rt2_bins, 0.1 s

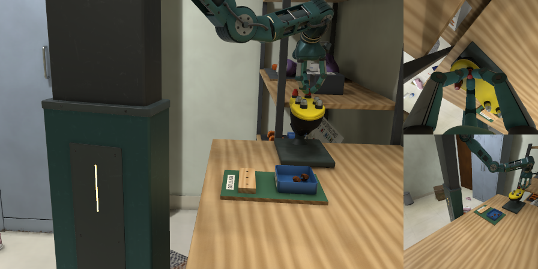R 485 -368 1014, 7 -7 -100, -90 -43 -3, 8, tips 0 -14 152, 9 5 152, -10 6 151. Base. Camera -880 -432 1207, 93 28 -25, 29 -96 1

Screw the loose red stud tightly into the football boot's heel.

0 128 128 128 131 125 87 255 128 128 128 128 128 128 128 128 128 128 128 128
